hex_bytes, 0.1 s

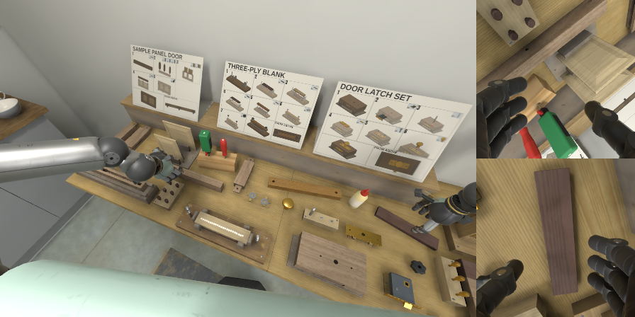R 670 704 258, 2 100 7, 67 -7 74, 69, tips 0 -45 145, 23 43 146, 0 43 147, -23 43 147. L -274 588 445, -4 77 64, -53 -55 64, 62, tips 0 41 145, 23 -38 147, 0 -39 147, -23 -39 147. Base. Head 7 52. Camera 1621, -1 78 62, 100 1 0

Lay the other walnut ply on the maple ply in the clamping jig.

7F67FF8008147F87ED72580080080080080080080080080080080080080080080080080080081E800800800800800800800800800800800800800800800800800
